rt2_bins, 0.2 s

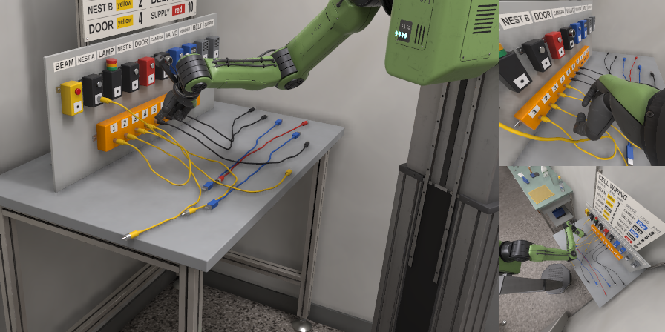R 388 -542 163, 41 -41 -82, -79 -61 -9, 7, tips 18 31 106, 18 63 107, 6 43 74, -10 40 66. Base. Camera 1031 770 676, -53 -75 -40, -83 56 6

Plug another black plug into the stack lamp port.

0 114 129 97 140 149 118 237 128 128 128 128 128 128 128 128 128 128 128 128 128 128 128
